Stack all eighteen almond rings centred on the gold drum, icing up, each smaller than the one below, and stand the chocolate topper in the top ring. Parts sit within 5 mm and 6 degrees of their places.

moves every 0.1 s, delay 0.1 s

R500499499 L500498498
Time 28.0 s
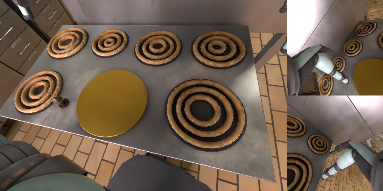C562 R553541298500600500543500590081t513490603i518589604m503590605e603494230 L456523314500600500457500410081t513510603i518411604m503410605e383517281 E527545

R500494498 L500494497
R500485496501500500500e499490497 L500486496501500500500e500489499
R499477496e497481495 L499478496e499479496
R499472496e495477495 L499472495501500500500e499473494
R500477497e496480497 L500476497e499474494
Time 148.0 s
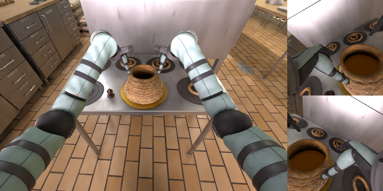C546 R519586382465594505512499599060t513490603i513589604m505536562e561578297 L482586382535594506513501401061t513511603i513412604m505463563e440578296 E500533

B536518477
B544520473
B549523470
R501498499 B553525467
B555525465
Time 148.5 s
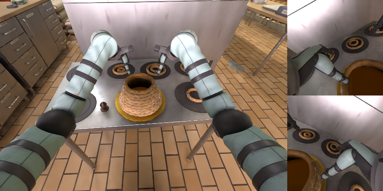C546 R519587382465594505512499599060t513490603i513589604m505536562e561577296 L482587382535594505513501401061t513511603i513412604m505463563e441578295 E500533

B555525465
B553525467
B551524468
B546521471
B540519475
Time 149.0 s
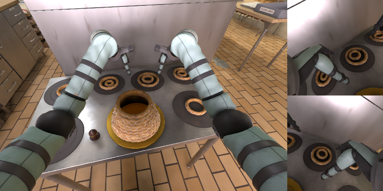C547 R520587382466594505512499599060t513490603i513589604m505536562e562577295 L482587381535594505513501401061t513511603i513412604m505463563e441578294 E500533

B532516480
B523511485
B514506491
hold
hold
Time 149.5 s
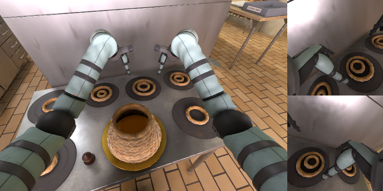C547 R520587381466594505512499599060t513490603i513589604m505536562e562577294 L483587381535594505513501401061t513511603i513412604m505463563e441578293 E500533

hold
hold
hold
hold
hold
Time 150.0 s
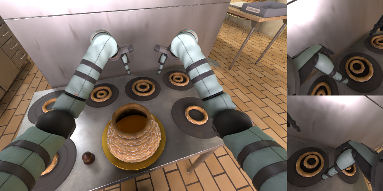C546 R519587382465594505512499599060t513490603i513589604m505536562e562577295 L482587381535594505513501401061t513511603i513412604m505463563e441578295 E500533

hold
hold
hold
hold
hold
hold
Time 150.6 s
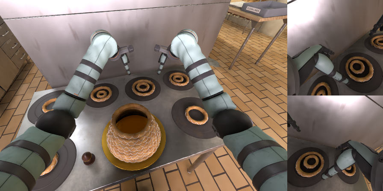C546 R519587382465594505512499599060t513490603i513589604m505536562e562577295 L482587381535594505513501401061t513511603i513412604m505463563e441578295 E500533

hold
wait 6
R499506499t500504501i500499500 L500506500t500496501i500501500
R499515501t500505501i500495501 L500515501t500494502i500502501
R499526503500500501500 L501526502500500499500t500490502i500506501m500500499
R498534504i500497501 L501534504t500497500i500502500m500501500
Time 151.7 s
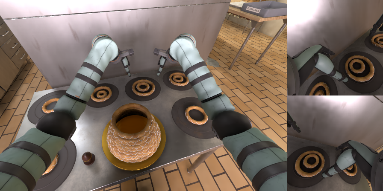C546 R519592383465594505512499599055t513494604i513585605m505536562e562579295 L482592382535594505513501401056t513507604i513415605m505463563e440579294 E500533

R497538505501500501500 L501538505501500499500t500497501i500503501
R496540505 L501539505501500499500t500503499i500499500
R497538504500500501500 L501538504500500499500
R498534503500500501500 L500534504500500499500
R498525502501500501500 L500525503501500499500t499501500i499497499
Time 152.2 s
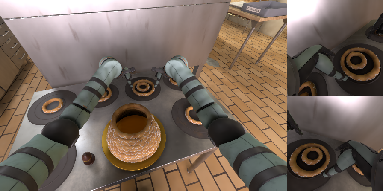C547 R517614386463593505512500599053t513495604i513584605m505536562e560584292 L483614386537593505513501401051t513505604i513419606m505464563e442585291 E500533

R499516501 L500515501i499497499
R500506499 L500506499i500497499
R500500498 Li500497499
hold
L500498498
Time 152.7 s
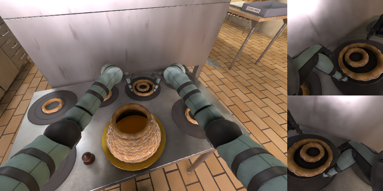C546 R517621387463593505512499599053t513495604i513584605m505536562e558585292 L483621387537593506513501401052t512505605i513419606m505464563e443585291 E500533

R500499498 L500500498
R500504498 L501504498
R500509497 L501509497499500500500
R500510497 L501510497
R499507498500500501500 L502508498
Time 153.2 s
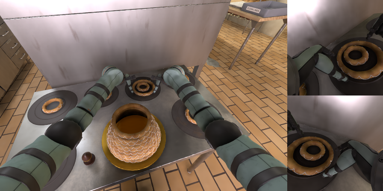C546 R517624387463593505512499599053t513495604i513584605m505536562e558586291 L484624387537593505513500401052t512505605i513418606m505464563e444586291 E500533

R496503499 L505504499
R493500499 L507500499i500496499
R492499499 L508500499t501497501i501500500
R493499499 L508500499t502492502i501505501m500500498
R496498499 L505499498t502490502i500508502m500500497
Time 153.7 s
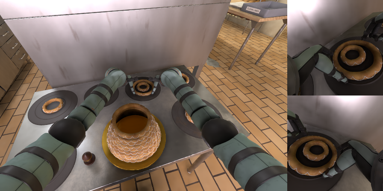C546 R514626388462592505512499599054t511494604i513584605m505536562e555584292 L486626387537593505513500401054t510507604i512416605m505464562e447584292 E500533

R497495498t503502501 L504496498
R498489498t504502501 L503490498m500500497
R499481498t505502501 L503482498m500500497
R498472497 L502472498t504494502
R498465497t506501501i502498501 L502465497m500500497
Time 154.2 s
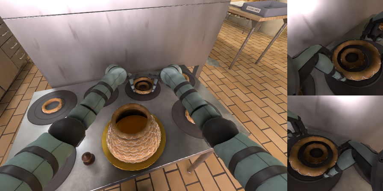C547 R514621387462592505512500599053t510495604i511585605m505536562e555584292 L487621387537593505513500401051t509504605i511416605m505464558e447584291 E500533

R498462498 L502462497
R498461498t507501501 L502461498
R498461498t505501501 L502460498i502507502m500500498
R498461498t503505501i501495501m500500499 L502460498
R498463498t502508502i501491502m500500497 L502463498
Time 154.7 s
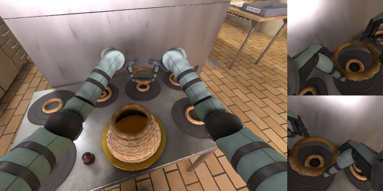C547 R514601387462592505512499599053t510495605i512584605m505536562e556579294 L487602387537593505513500401052t509504605i511417605m505464555e446579294 E500533

R498466498i501492502 L502466497i502508502m500499499
R499472498m500500497 L502472497
R499480497500500500500m500500497 L502480498
R498488498 L502489498
R498495498 L501495498
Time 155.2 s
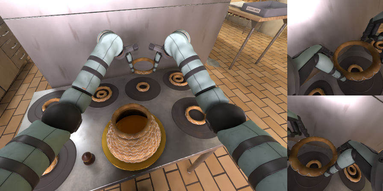C546 R514588387463593505512499599051t509496605i511582606m506536558e556573297 L487588387537593505513500401052t509504605i511417606m505463553e446573296 E500533

Rm500500497 L501497498
hold
hold
Rm500501498 B495497503
B486493508
